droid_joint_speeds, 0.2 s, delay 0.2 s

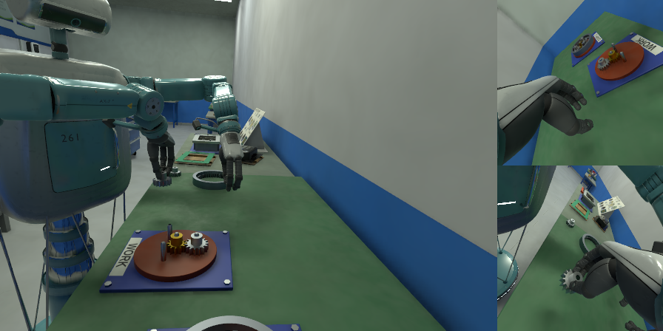R joints 97 22 -92 107 103 -53 -23, 369 49 1000, 0 0 -100, -23 97 0, 15, tips 14 32 124, 23 61 125, 7 62 124. L joints 106 41 -106 101 81 -43 22, 546 115 987, 1 0 -100, -73 69 -1, 31, tips 15 -24 124, 24 -70 126, 6 -70 125. Torso joints 304. Base. Camera 857 -493 1231, -37 89 -27, 91 41 7

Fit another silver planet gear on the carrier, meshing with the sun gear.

[-0.16, 0.23, 0.22, -0.61, 0.37, -0.46, -0.93, 1.00, -0.004, -0.014, 0.007, -0.004, 0.004, 0.005, -0.003, 0.005, 0.005, 0.00, 0.27, 0.02, 0.05, 0.16, -0.05, -0.36, 0.68, 0.000, 0.000, 0.000, 0.000, 0.000, 0.000, 0.000, 0.000, 0.000, -0.001, 0.000, 0.000, 0.00]
